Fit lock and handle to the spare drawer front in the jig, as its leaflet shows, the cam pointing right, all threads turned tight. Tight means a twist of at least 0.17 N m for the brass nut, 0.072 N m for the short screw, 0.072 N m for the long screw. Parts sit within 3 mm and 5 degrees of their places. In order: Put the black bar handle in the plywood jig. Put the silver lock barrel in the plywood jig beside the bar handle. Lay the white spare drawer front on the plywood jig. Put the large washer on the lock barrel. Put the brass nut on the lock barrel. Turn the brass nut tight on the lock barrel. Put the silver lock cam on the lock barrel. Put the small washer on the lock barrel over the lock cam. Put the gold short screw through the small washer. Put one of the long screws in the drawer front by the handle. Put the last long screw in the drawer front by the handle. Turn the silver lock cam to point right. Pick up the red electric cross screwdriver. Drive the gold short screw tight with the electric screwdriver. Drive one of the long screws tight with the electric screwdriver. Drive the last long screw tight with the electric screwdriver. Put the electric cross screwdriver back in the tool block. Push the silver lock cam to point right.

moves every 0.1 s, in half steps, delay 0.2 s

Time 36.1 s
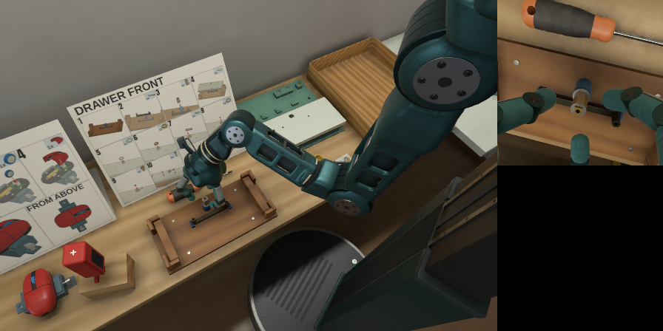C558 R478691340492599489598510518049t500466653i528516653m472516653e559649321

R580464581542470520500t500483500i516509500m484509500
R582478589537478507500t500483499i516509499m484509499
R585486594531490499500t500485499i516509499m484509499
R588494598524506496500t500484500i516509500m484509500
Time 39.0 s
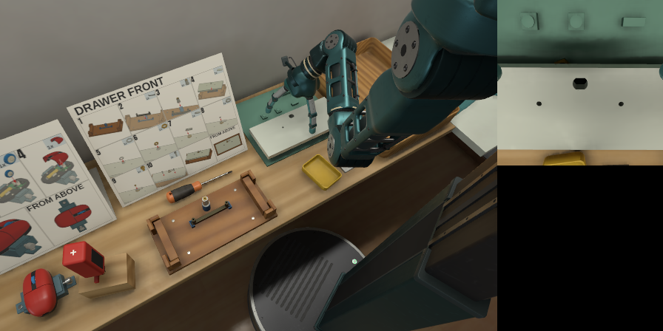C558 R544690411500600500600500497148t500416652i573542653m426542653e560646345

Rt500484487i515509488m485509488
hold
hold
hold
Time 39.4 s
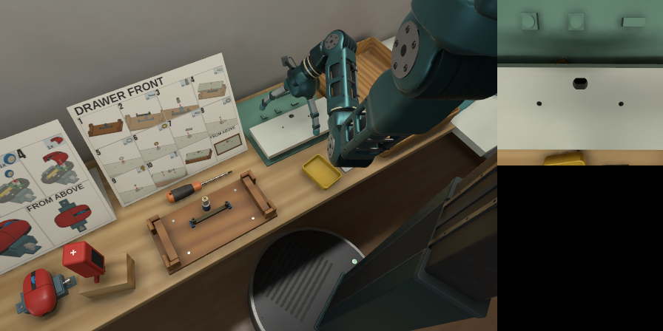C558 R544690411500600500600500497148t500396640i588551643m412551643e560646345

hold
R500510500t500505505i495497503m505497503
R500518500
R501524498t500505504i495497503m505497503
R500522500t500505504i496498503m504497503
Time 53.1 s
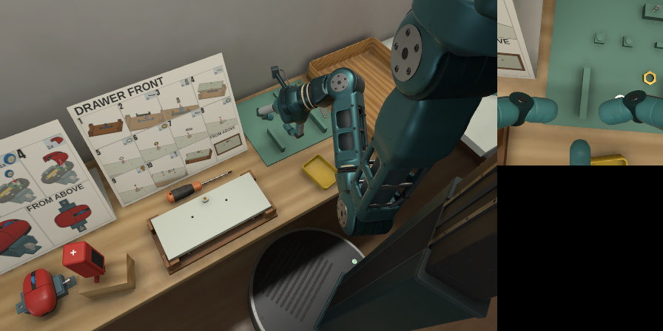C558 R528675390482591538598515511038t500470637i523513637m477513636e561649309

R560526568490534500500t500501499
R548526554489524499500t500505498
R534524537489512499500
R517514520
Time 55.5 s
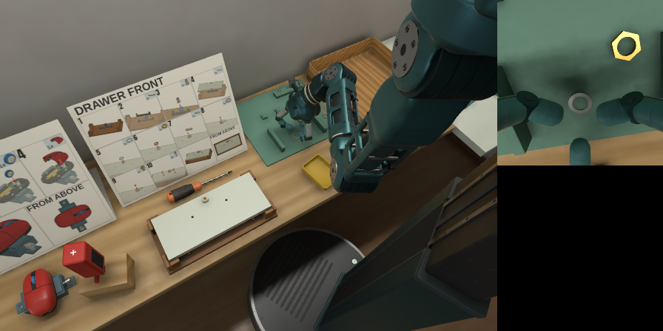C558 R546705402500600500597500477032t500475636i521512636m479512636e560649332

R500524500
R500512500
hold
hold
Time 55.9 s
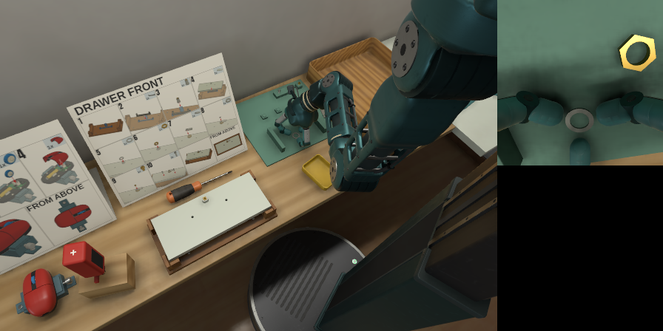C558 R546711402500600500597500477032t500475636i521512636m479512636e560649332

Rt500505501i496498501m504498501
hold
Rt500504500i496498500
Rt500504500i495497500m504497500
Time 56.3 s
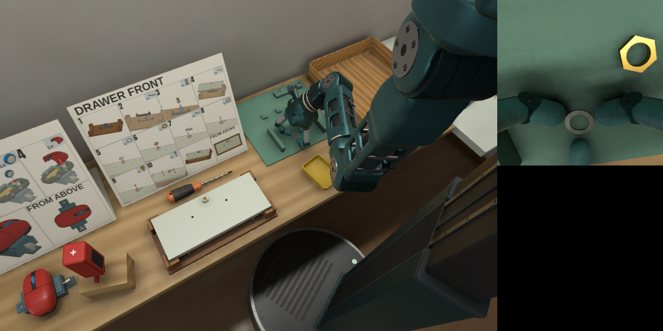C558 R546711402500600500597500477031t500476636i520512636m479512636e560649332

Rm505497500
Rt500503500i496498500
Rt500499500i499500500m501500500
Rt500501499i497498498m503498498
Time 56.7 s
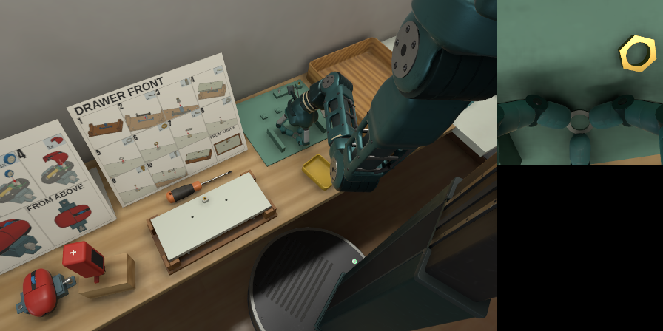C558 R546711402500600500597500477019t500482637i515509637m484509637e560649332

Rt500502498i495497497m505497497
hold
Rm504498497
hold
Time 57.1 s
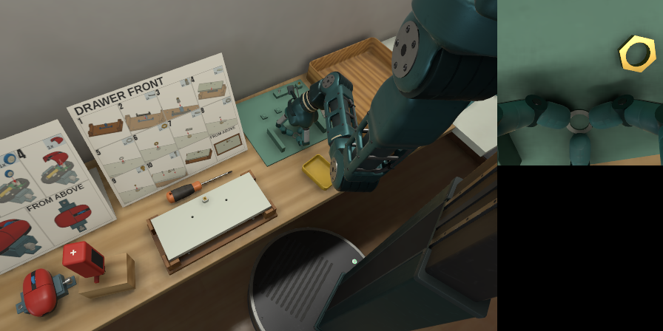C558 R546711402500600500597500477019t500482636i515509636m484509636e560649332

hold
R498496499
R497484497
R489456490507494502500
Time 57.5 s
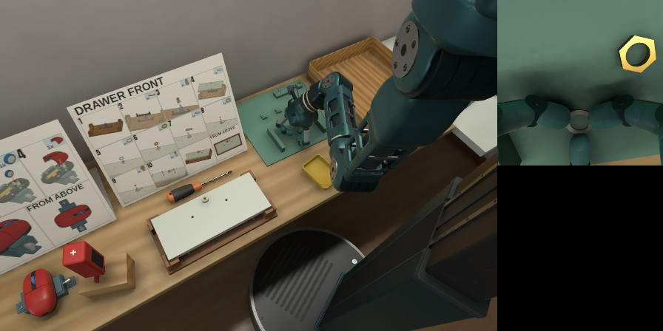C558 R546711402500600501597500477019t500482636i515509636m484509636e560649332

R478432477516486504500
R461428458532472506500
R449438445546456509500
R441452436543440508500
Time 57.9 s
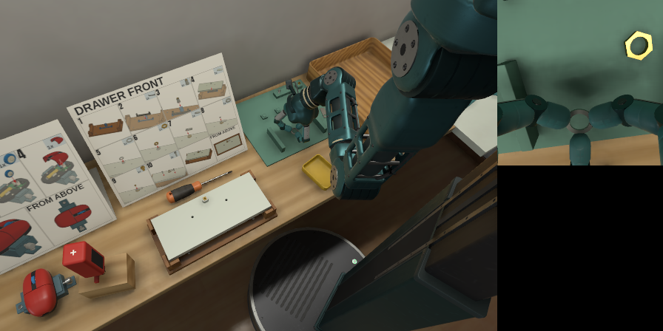C558 R542701399498600508599504484019t500482636i515509637m484509636e560649327

R434462434534432504500
R427470431521428501500
R423478428508426500500
R415484422504428499500
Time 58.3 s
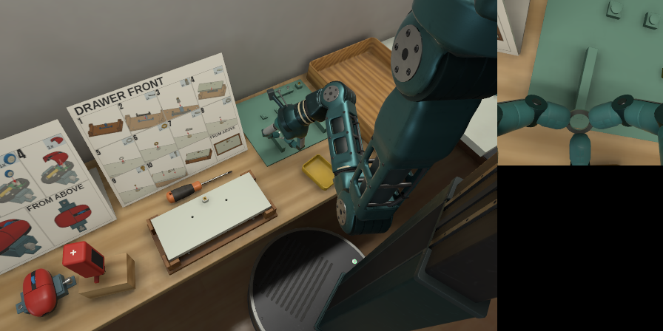C558 R531692388486594531597507522019t500482636i515509637m484509636e561649309

R411488417502434501500
R408492411500444502500
R409498413497458503500
R407504414490472500500
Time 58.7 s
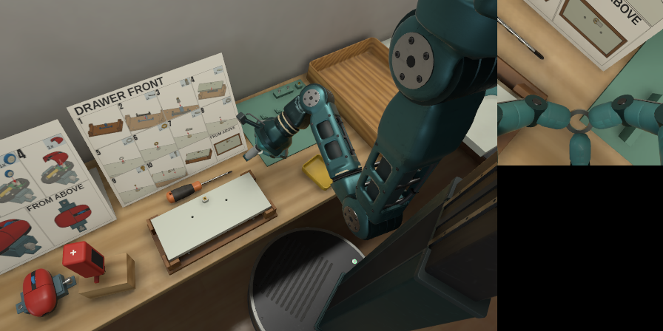C558 R513688373472592526575504566019t500482636i515509637m484509636e564648308

R407508416484484496500
R406512418478494479500
R408516420474500463500
R422516433479502458500
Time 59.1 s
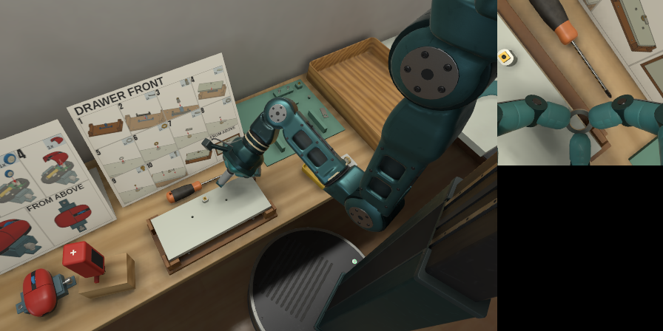C558 R492689352471595513558507581019t500482636i515509637m484509636e567649313

R440516451486502460500i495496496m503497498
R467510473492502475500
R489502490
hold
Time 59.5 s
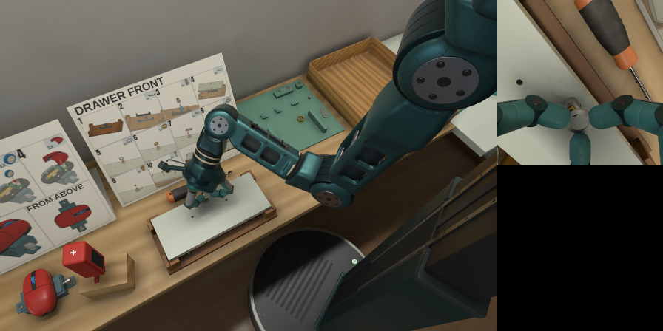C558 R478693340499600501560500580019t500482636i515509637m484509636e550649325

Rt500502499i496497497m503498499
R500502500t500501499i497497497m502498499
R500508498501500504500i497497497m502498499
R501514498501500506500i497497497m502498498
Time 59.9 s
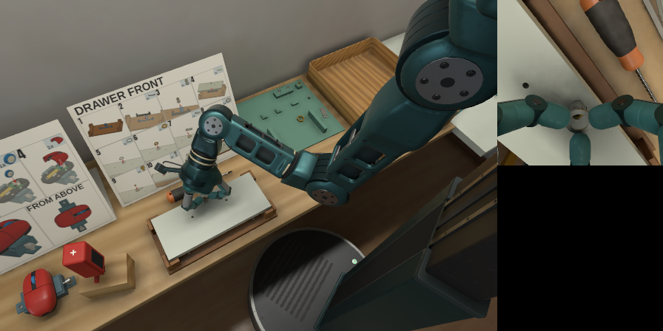C558 R478693339500600500560500580019t500482636i515509636m484509636e547648326

R501516498501500506500i498497498m502498498
R502514500
R500512500
R500512500
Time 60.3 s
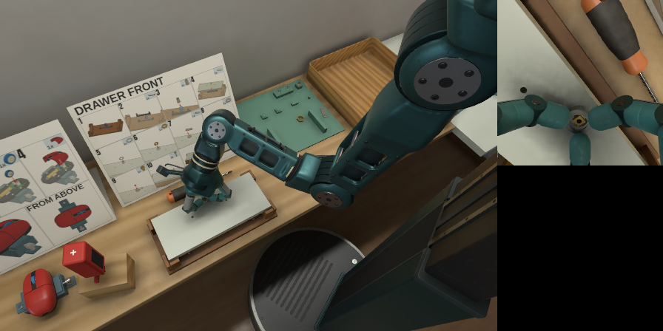C558 R478696339497600501560501580019t500481636i514508636m484509636e549649325

R500512498t500502499i498498499m502497499
R500510498t500502499m503498498
Ri497498499
Rt500502499
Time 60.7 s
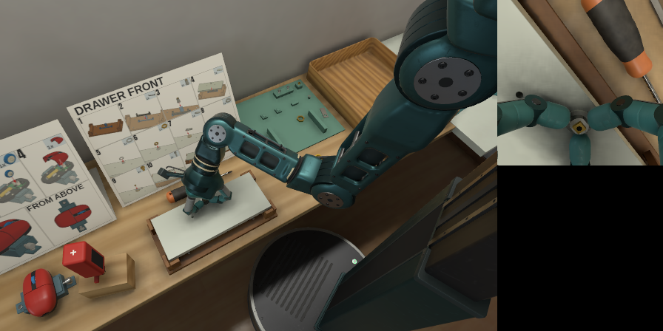C558 R478698339497600501560501580018t500482636i514508636m484509636e550649325

R500500500m504498498
hold
Rm503498498
Rt500501500i499499500m501499500
Rt500499500i501500500m499500500
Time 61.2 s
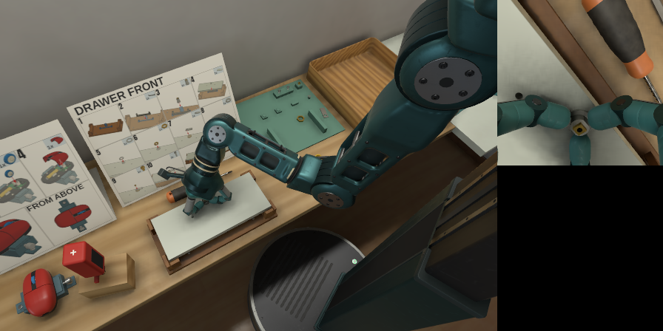C558 R478698339497600501560501580018t500482636i514508636m485509636e550649325

Rt500498500i501501500m499501500
Rt500497500i502501500m498501500
Rt500497500i503502500m497502500
Rt500497500i504502500m496502500
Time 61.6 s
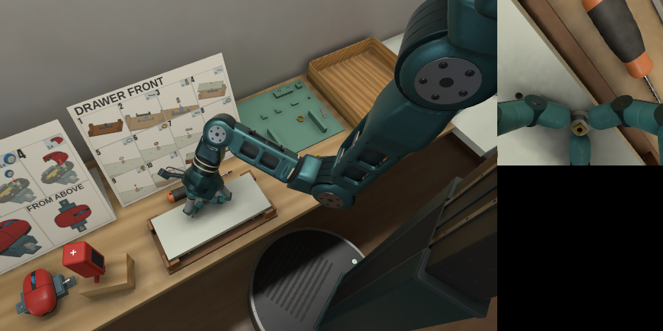C558 R478698339497600501560501580020t500481636i515508636m484509636e550649325

Rm496502500
hold
Rm499501500
hold
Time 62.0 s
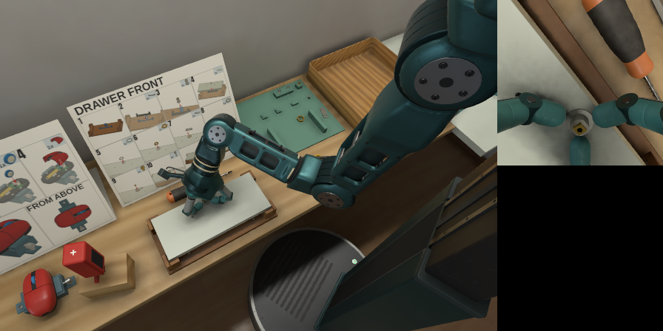C558 R478698339497600501560501580026t500477636i518510636m481511636e550649325

hold
R500494500t500498500i503502500m498501501
R503484503
R514466517504498509500
R533454533507496521500
R557458556515496535500
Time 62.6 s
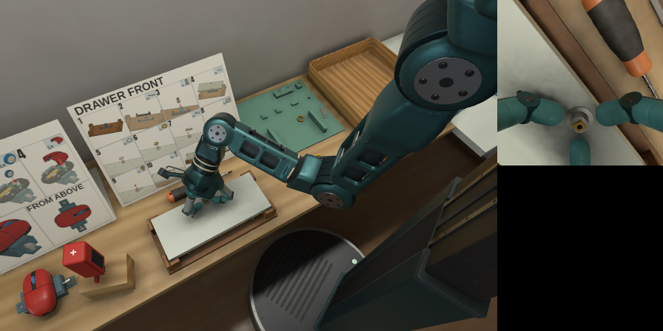C558 R478697339497600501560501580032t500475636i521512636m479512636e550649325

R576468576522498546500
R585478584526502539500
R584486589526506522500
R580492589522512507500
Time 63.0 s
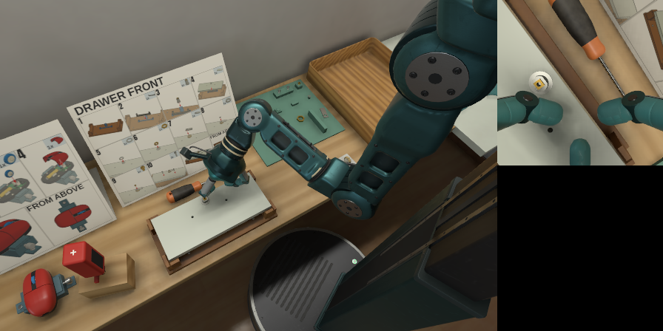C558 R488688350473596510557507582034t500475636i522513636m478513637e563649317

R580496591518518500500
R581500593516528496500
R583504593514536497500
R585508592512540497500
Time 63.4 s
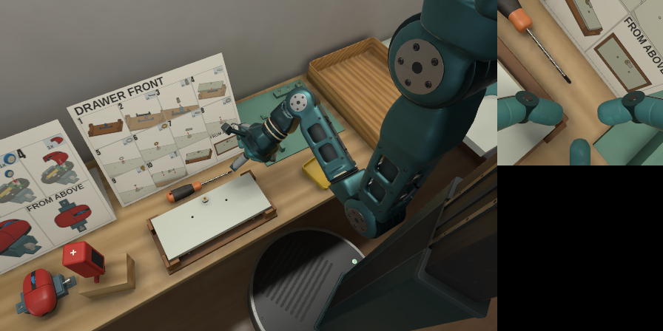C558 R505686369465590527563501578034t500475636i522513636m478513637e565649309

R582510591508542498500
R581514593501542496500
R581518595492540492500
R579524596474536486500
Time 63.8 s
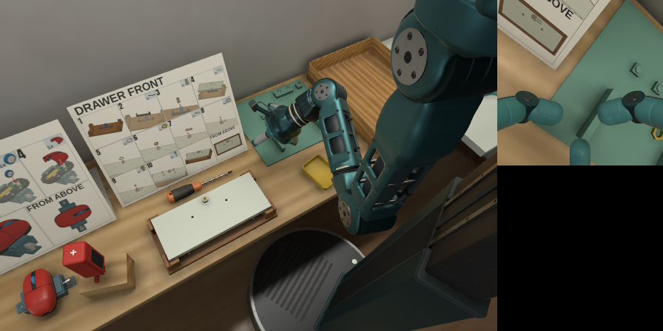C558 R523687388475587542581496558034t500475636i522513636m478513637e561649310

R577530594457534484500
R572536589449530486500
R562540577450524488500
R547538556461516491500
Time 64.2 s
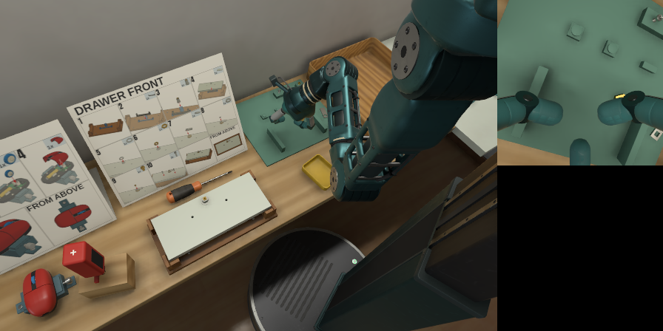C558 R538691405490593534592496538034t500475636i522513636m478513637e560649331

R531530536474508494500
R515518513
R505506503
hold
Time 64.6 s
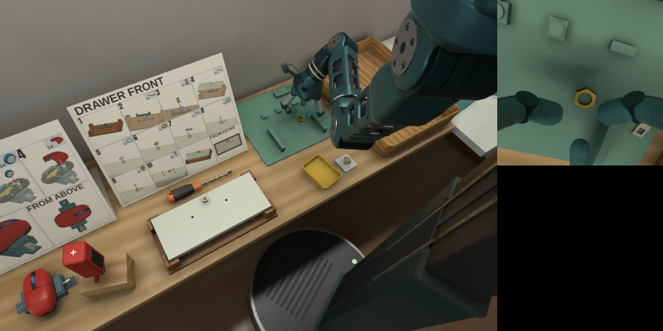C558 R551700419500600501597500524034t500475636i522513636m478513637e563641356

hold
R498516500
R498530500
R498536500
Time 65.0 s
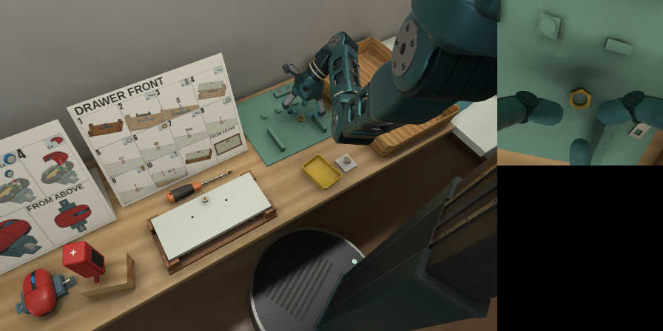C558 R551701419500600500597499524034t500475636i522513636m478513637e563641357

R498534500
R500532500
R500526500
R500516500
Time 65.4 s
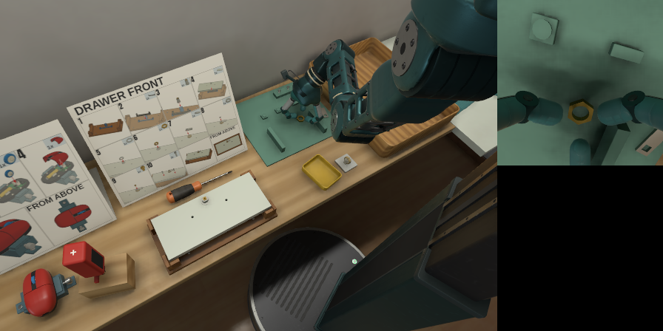C558 R551708419501600500597499524034t500475636i522513636m478513637e563641358

hold
hold
R500500500t500504500i498499500m502499500
Rt500506500i496498500m504498500
Ri496498500
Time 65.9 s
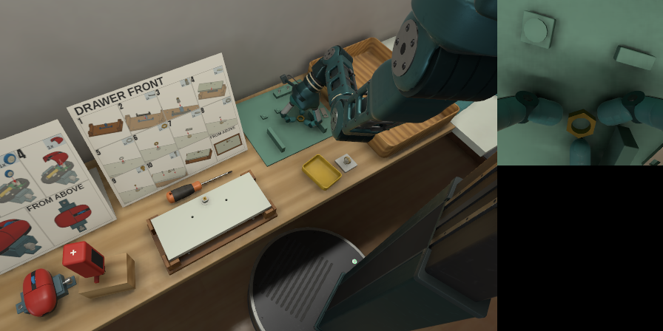C558 R551711419501600501597499524034t500475636i522513636m478513636e563640359

Rt500504500i496498500m504498500
Rt500503500i496498500m504498500
Rt500503500i496498500m504498500
Rt500499499i498499499m502499499
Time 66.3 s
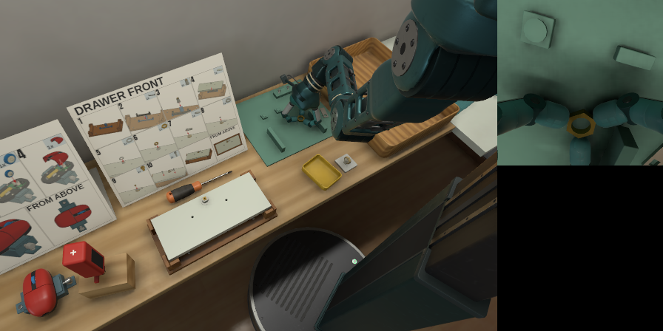C558 R551711419501600501597499524024t500481636i518510636m482511636e563640359

Rt500502497i495497496m505497496
Rt500505496i491495493m509495493
Rt500506496i491495494m509495494
hold
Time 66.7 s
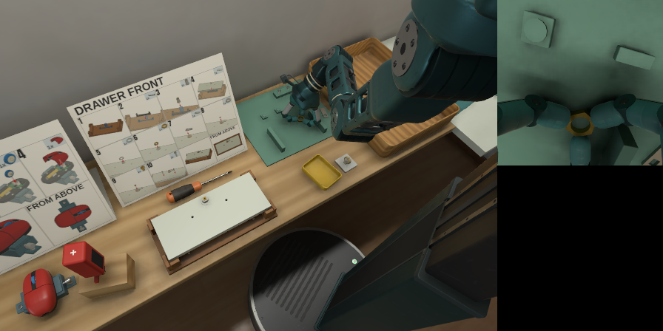C558 R551711419501600501597499524020t500482636i516509636m484509636e563640359

Rm508495495
hold
Ri493495495
hold
R500500500
R500494500
R498482499
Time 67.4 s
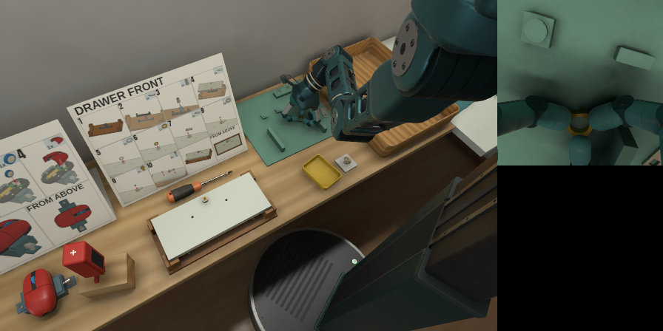C558 R551711419501600501597499524018t500482635i515509635m485509635e563640359

R491460490504500501500
R483440480513496501500
R467436459528488505500
R453442442543480508500
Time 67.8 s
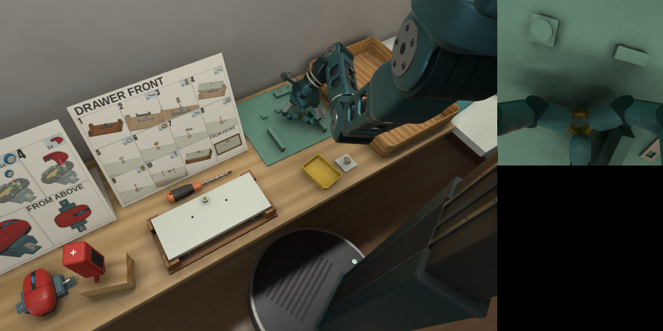C558 R551709419500600501597499524018t500482635i515509635m485509635e562641356

R438450423552472510500t500505497i493495495m507495495
R429458412552466512500i493495495m507495495
R422466408540460511500i493495495m507495495
R420474409527458508500i493494495m507495495
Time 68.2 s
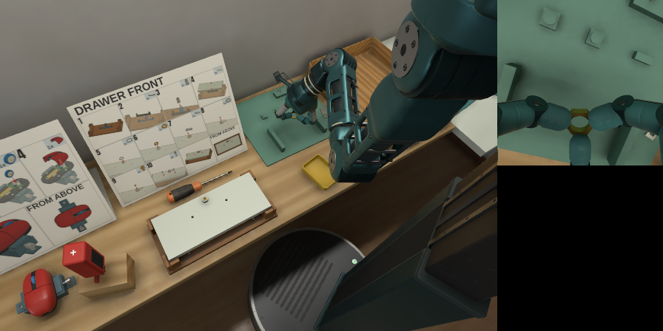C558 R543696411495597524594496533018t500483635i515509635m485509635e560648333

R418482409512456505500i493494495m506494495
R420488409501454504500i493494495m506494495
R418492409496454501500i493494495m506494495
R418496409492458500500i493494495m506494495
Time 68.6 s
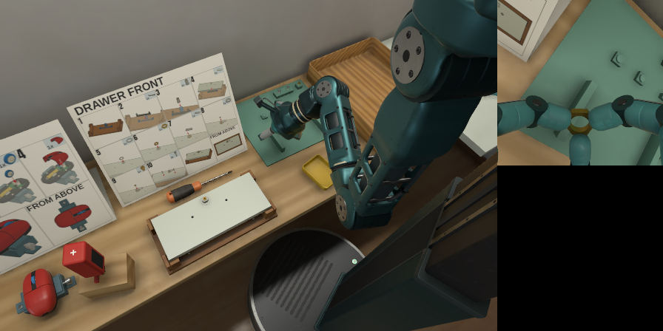C558 R524688390478587544579490560018t500482635i515509635m485509635e561649311

R415500408490462500500i494494495m506494495
R417504407488464501500i494494495m506494495
R416506410482470494500i494494495m506494495
R414508410475476483500i494494495m506494495
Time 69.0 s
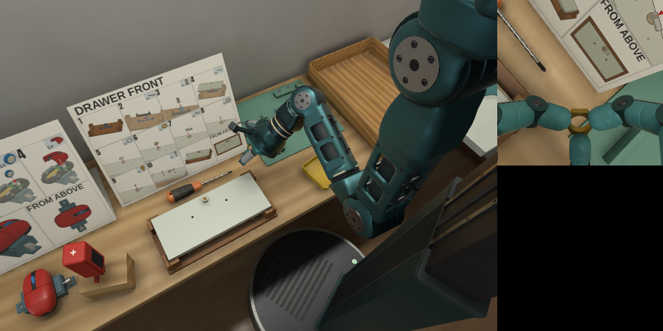C558 R506687370466589532558493581018t500482635i515508635m485509635e566648309

R410514411471482466500i494494495m506494495
R413518414472486453500i494494495m506494495
R426516428478490454500i494494495m506494496
R443514444487494462500i494494495m506494496
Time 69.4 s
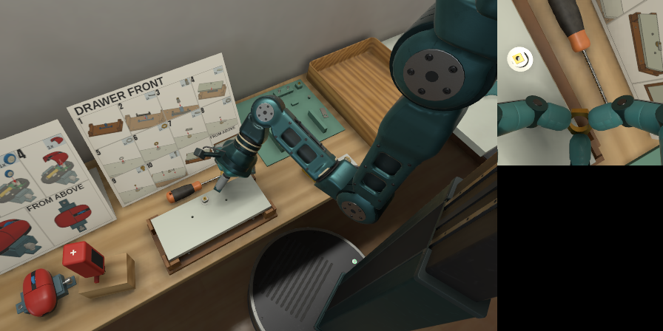C558 R488689351474596512542500591018t500482635i515508635m485509635e561649320

R470510468492498477500i494493495m506494496
Ri494493495m506494495
Ri494493495m506494495
Ri494493495m506493495
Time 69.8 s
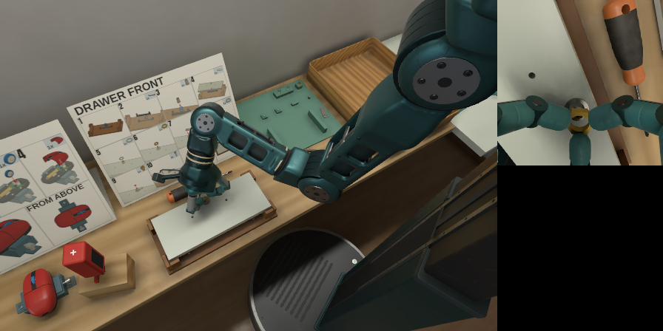C558 R477693339500600501537499593018t500482635i515508635m485509635e543647328

R500500502498500500500i494493495m506493495
R500508502496500499500i494493495m506493495
R504514501495500497500t500506497i494493495m506493495
R504514501497500497500i494493495m506493495
